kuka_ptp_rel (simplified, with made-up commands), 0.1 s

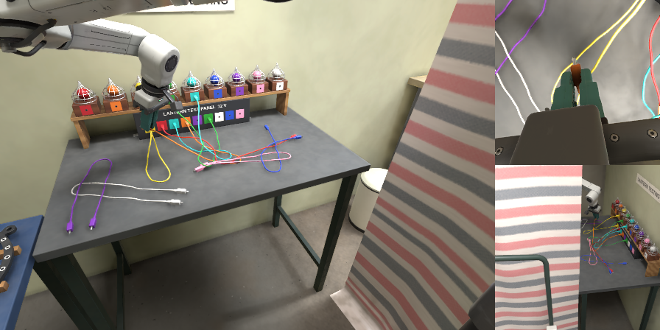R joints -74 82 110 112 -50 -75 -92, 747 185 965, 29 29 -91, 70 -71 0, 11. Torso joints 553. Base. Camera -33 187 1309, 76 -33 -56, -39 -92 1

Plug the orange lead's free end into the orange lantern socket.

PTP_REL {A1 -1.60, A2 -0.19, A3 -1.38, A4 -1.88, A5 -1.46, A6 3.53, A7 9.87}
GRIP(0.0)
